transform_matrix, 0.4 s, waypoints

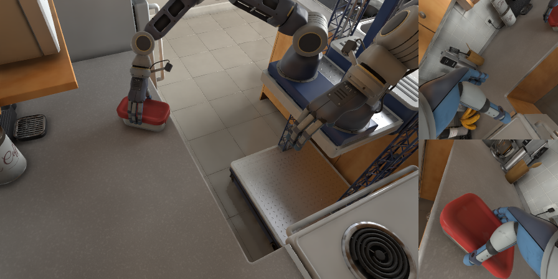R 811 -174 53, -2 5 -100, 61 79 3, 81, tips 15 -14 101, 18 95 100, 4 93 102, -10 93 101. L 574 278 332, 0 0 -100, -100 0 0, 81, tips 13 10 103, 18 -89 104, 3 -89 105, -11 -90 102. Camera 940 504 743, -32 -54 -78, -90 44 6
right matrix: -0.793 0.609 -0.024 0.811 0.607 0.793 0.051 -0.174 0.050 0.026 -0.998 0.053; gripper: 0.081; thumb: 0.015 -0.014 0.101; index: 0.018 0.095 0.100; middle: 0.004 0.093 0.102; ring: -0.010 0.093 0.101
left matrix: 0.000 -1.000 -0.002 0.574 -1.000 0.000 0.000 0.278 0.000 0.002 -1.000 0.332; gripper: 0.081; thumb: 0.013 0.010 0.103; index: 0.018 -0.089 0.104; middle: 0.003 -0.089 0.105; ring: -0.011 -0.090 0.102

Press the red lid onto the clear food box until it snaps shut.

right matrix: -0.793 0.609 -0.031 0.810 0.607 0.793 0.057 -0.174 0.059 0.026 -0.998 0.056; gripper: 0.080; thumb: 0.013 0.004 0.105; index: 0.018 0.083 0.105; middle: 0.003 0.089 0.103; ring: -0.010 0.089 0.102
left matrix: 0.000 -1.000 -0.001 0.575 -1.000 0.000 0.000 0.279 0.000 0.001 -1.000 0.332
